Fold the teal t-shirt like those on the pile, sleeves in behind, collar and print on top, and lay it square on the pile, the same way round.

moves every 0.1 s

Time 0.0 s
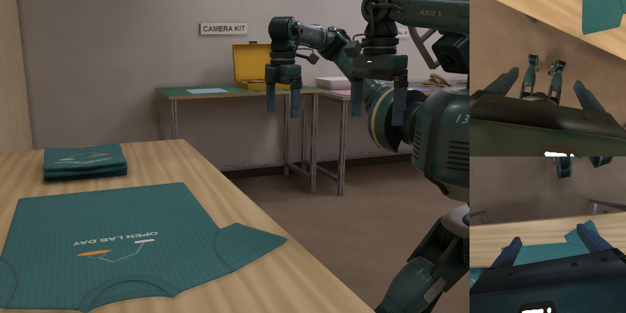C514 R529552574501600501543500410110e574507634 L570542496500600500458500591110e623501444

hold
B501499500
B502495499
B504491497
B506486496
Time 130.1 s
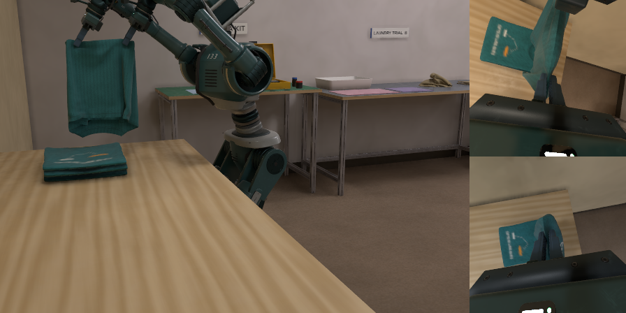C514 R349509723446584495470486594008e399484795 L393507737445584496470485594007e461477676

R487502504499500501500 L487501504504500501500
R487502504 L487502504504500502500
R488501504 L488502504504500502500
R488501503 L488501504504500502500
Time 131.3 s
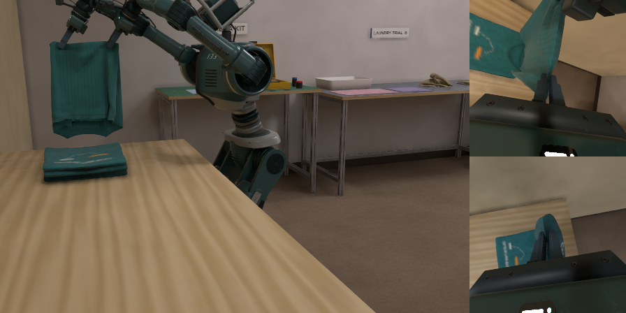C514 R333511728444583492469488594008e396488796 L377509742440579510471467590007e454484679

R488501503 L488501505504500501500
R487501504 L488501504504499502500
R488501504499500501500 L488501504504499502500
R488501503 L488501504504500502500
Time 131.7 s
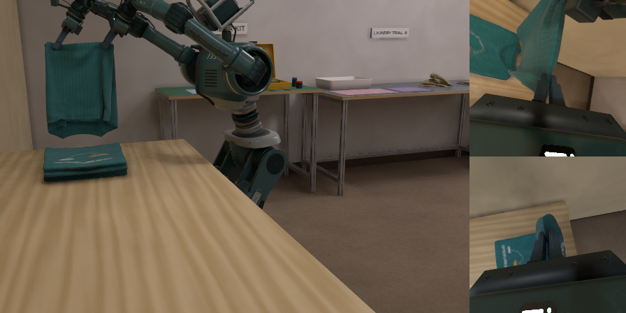C514 R327512729443582491469489595008e395490796 L371509744438578514471461587007e451487680

R488501504 L488500504504500502500
R489501503 L489500503503500502500e498502504
R493500502 L493500502
R498500501499500501500 L498500501501500501500
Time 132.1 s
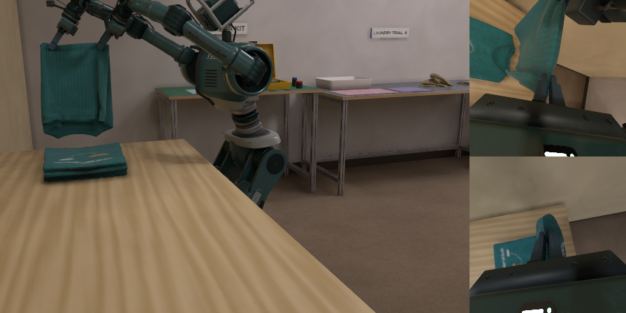C514 R323512731443582491469489595008e394491795 L366510745437576517472457586007e450488682

hold
hold
hold
hold
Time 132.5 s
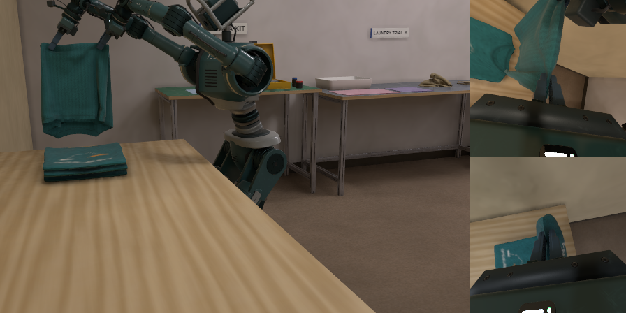C514 R323513731442581490469490595008e394491796 L367510745437575518472456585007e450488682

L500499501
L500499502
hold
hold
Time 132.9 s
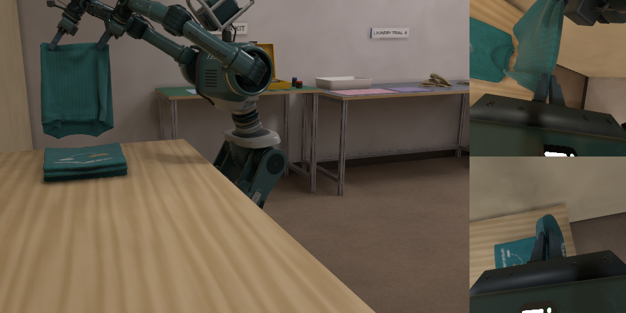C514 R323512731442581490470490595008e394491796 L366510746437575518472456585007e450488682

hold
hold
hold
hold
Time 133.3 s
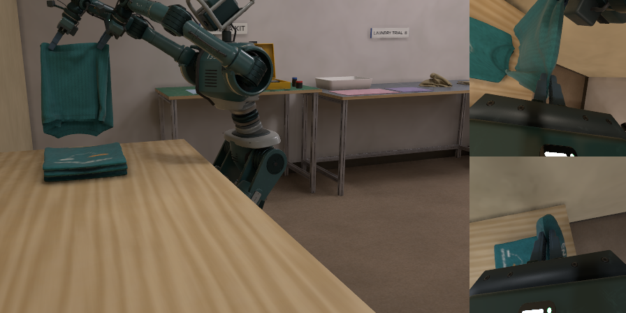C514 R323512731442581490470490595008e394491796 L366510746437575518472456585007e450488682

hold
hold
hold
hold
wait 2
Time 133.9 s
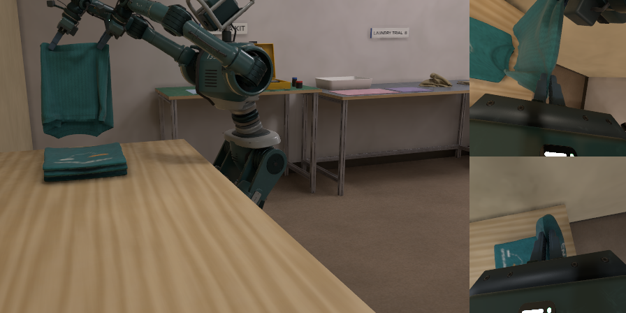C514 R323513731442581490469490595008e394491796 L366510745437575518472456585007e450488682

R501503498 L502503498
R502506496501500500500 L503506497499500500500
R502507495 L503508495499500499500
R503507494 L503508494499500499500
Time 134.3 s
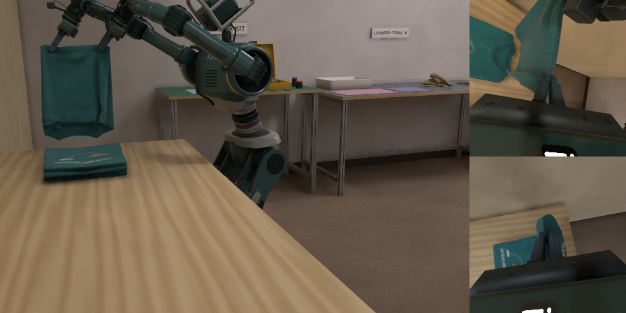C514 R323515730443581491470489595008e394492795 L367512744437576517472457586007e450489680

R503508493 L503508493
R503508493501500500500 L503508493499500500500
R503508492 L503508492
R504508491 L504508491499500499500
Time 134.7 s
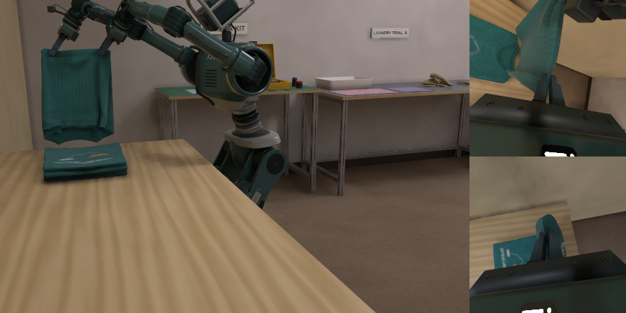C514 R325518726443582492470488595008e393492794 L369516741437576516472458586007e451489676

R504509490501500501500 L504508489
R504509488 L504509488499501500500
R505509485501499500500 L505509486499501500500
R505509484501500500500 L506509484499500499500e506499486
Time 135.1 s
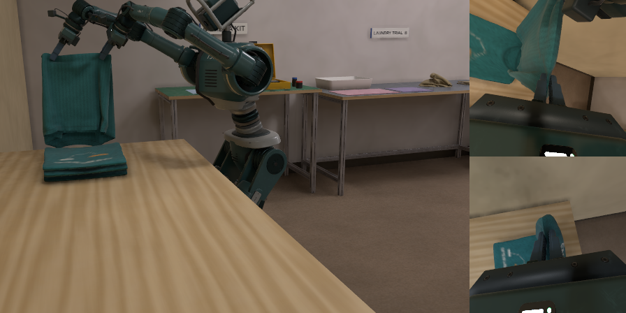C514 R327522721442581493469487594008e393493790 L370520736438577515472460587007e452491670

R505510483501500501500 L506510483
R506510483 L506510483499500500500
R506510484501500501500 L506510483
R505510484502500500500 L506510484499500499500
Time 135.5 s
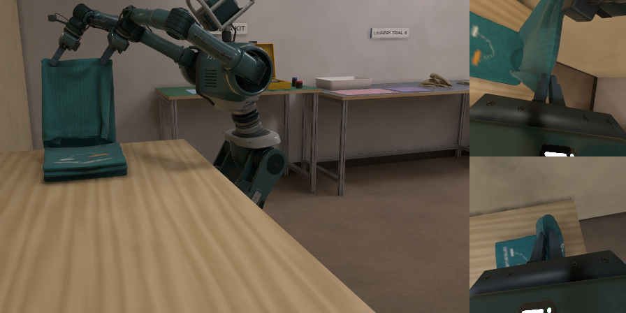C514 R329527714441581494469485594008e393494784 L373524728438577514472461588007e454491663

R505511485 L505511485499500499500
R505511486 L505511486
R505511486501500501500 L505511486499500500500
R505511486 L505511486
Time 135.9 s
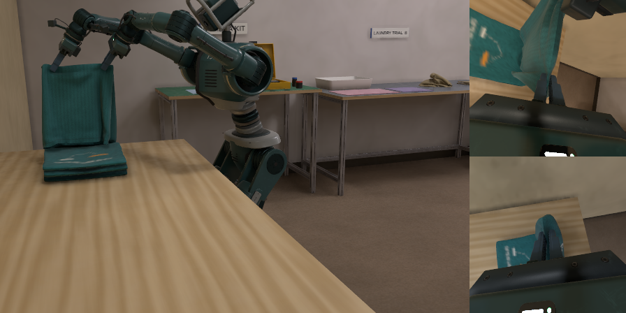C514 R331532707441581495470483594008e393496778 L375529722438578513471463588007e456493657

R505511486 L505511487
R504511487501500500500 L505511487500500499500
R504511487 L505512487499500499500
R504512487501500501500 L505512487e506502490
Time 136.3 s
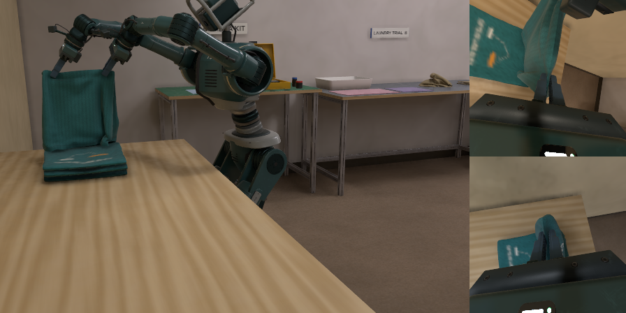C514 R333537701441581496470482594008e394498773 L377534716439578512471464589007e459496652

R504512487 L504512487
R504512487 L504512488
R504513488501500500500 L505513487
R504513488 L505513488499500499500
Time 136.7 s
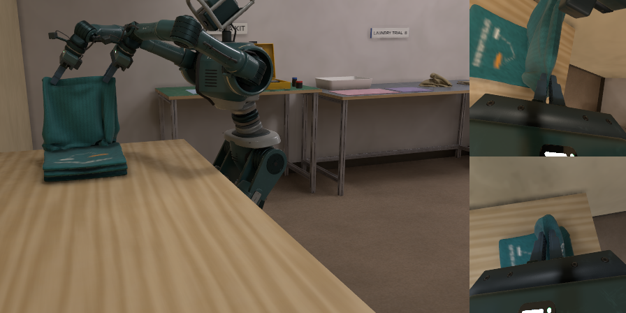C514 R335542695441581497470481593008e394501767 L379540710439578512471464589007e461498647

R504513488501500501500 L504512488
R504513489 L504512488
R503513489501500500500 L504514489
R503512489 L504513490
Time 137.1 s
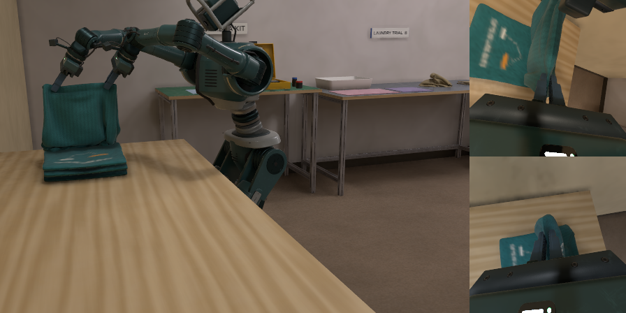C514 R336548690440580498470480593008e396504762 L380545705439579511471465589007e463501643

R502508494 L503508494499500500500
R501502498
hold
hold
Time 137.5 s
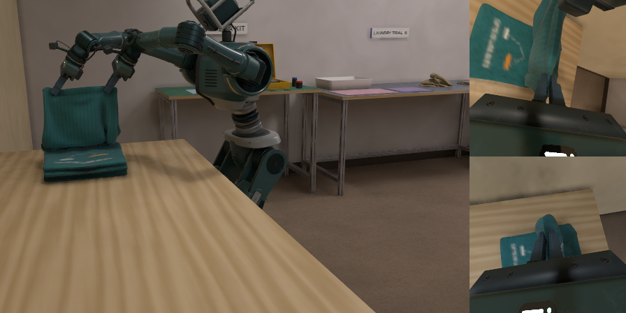C514 R337550689440580498470480593008e396505760 L381547703439579510471466589007e464502641

R500500500
hold
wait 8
R499500501501500501500 L500500501 B500501500
R499500503 L499500502 B500502500
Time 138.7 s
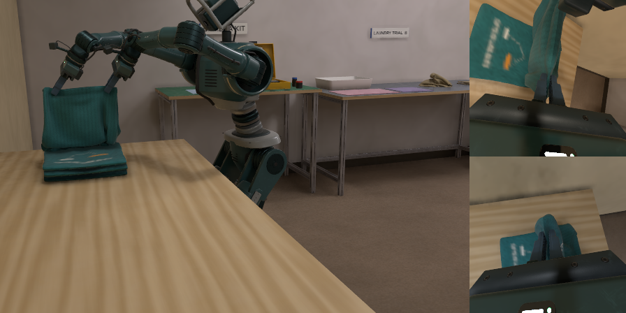C514 R337550689440580499470479593008e396505760 L381547703439579510471466589007e464502641

R499500504 L499500503 B501504500
R498500505500500500500 L498499505 B501505500
R498500505 L497500506 B501506500
R498500507 L498500508e496496507 B501508500
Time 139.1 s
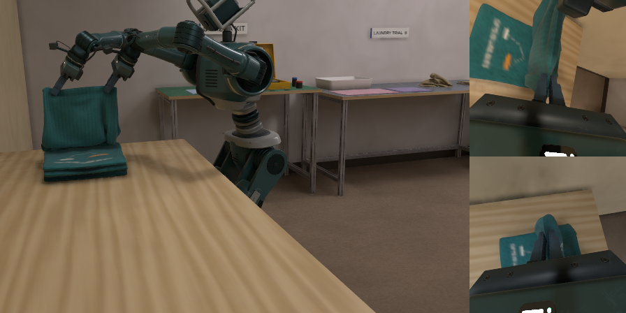C514 R337550689440580499470479593008e396505760 L381547703439579510471466589007e463502641

R497499509e498495509 L498500509e496495507 B502509500
R496500510e498494510 L497499509 B502510500
R496500511 L496500511 B502511500
R496500512 L496500512 B502512500
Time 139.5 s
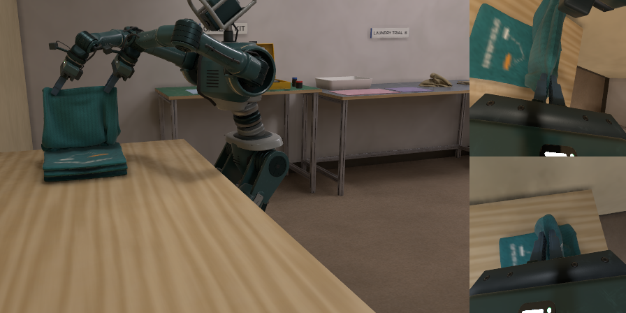C514 R337550689440580499470479593008e396503760 L381547704439579510471466589007e462500640

R496499512 L496499512 B502513500
R495500513 L496500513 B502513500
R495500514 L495500514 B502514500
R495500515 L495499515 B503515500
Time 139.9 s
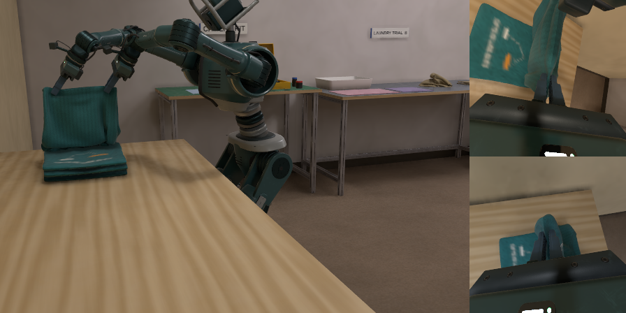C514 R337550689440580499470479593008e396502760 L381547704439579510471466589007e460500639

R495500515 L496500515 B503516500
R495500515 L495500515 B503516500
R495500516 L495500516 B503516500
R494499516 L495500516e493497515 B503516500
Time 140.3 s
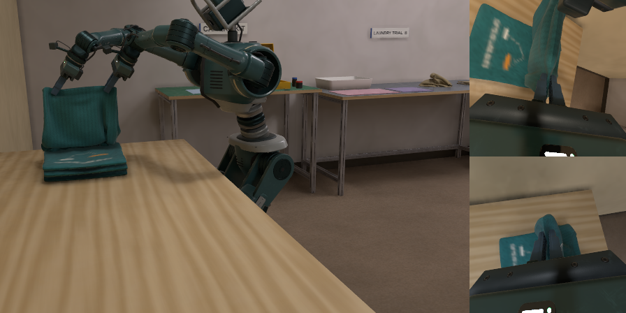C514 R337550689440580499470479593008e396501760 L381547704439579510471466589007e459500638

R494499516 L494500516 B503516500
R495500515 L494499515 B502516500
R494500516 L495499515 B502516500
R495500516 L496500516 B503516500
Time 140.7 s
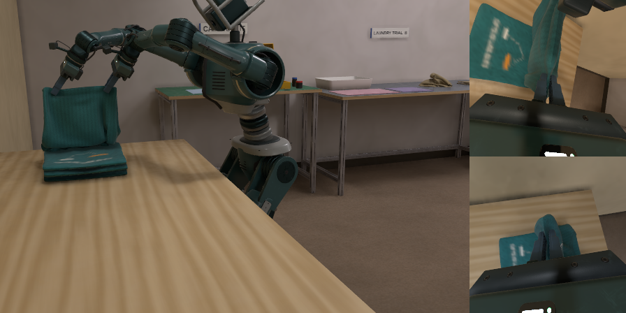C514 R337550689440580499470479593008e398501760 L381547704440579510471466589007e458500638

R495500515 L495500515 B503515501
R495500514 L494500514 B503515501
R495500514 L495499514 B502514500
R495500513 L496499513 B502514499
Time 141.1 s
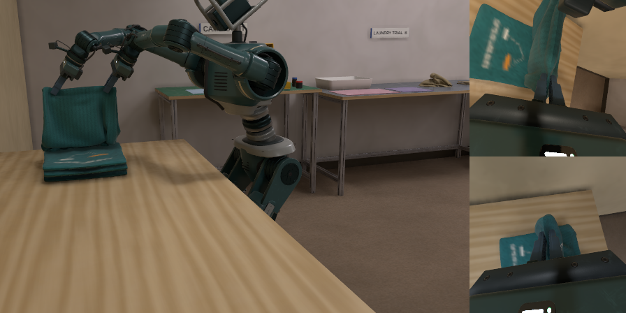C514 R337550689440580499470479593008e399502759 L380547704440579510471466589007e457500637

R495500512 L496500513 B502513500
R496499511 L496500512e497497512 B502512500
R497500510 L497500510500500501500e498496511 B502510500
R497500510 L498499509e497500509 B502509500
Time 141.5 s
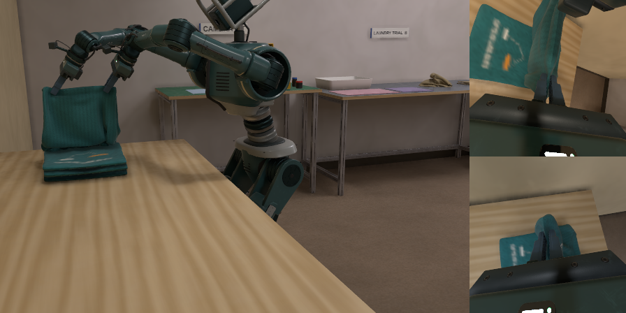C514 R337550689440580499470479593008e401502758 L381547704439579510471466589007e457500637

R497500509 L497500509e497502508 B502509500
R497500507 L497500507 B501508500
R498500505 L499500506 B501506500
R499500505 L499499505 B501504500
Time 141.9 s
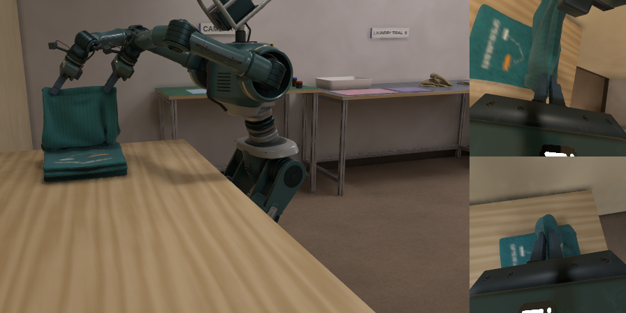C514 R337550689440580499470479593008e402502758 L381547704439579510471466589007e457501637

R498500504 L498500503 B501503500
R499500502 L499500502 B500502500
hold
hold
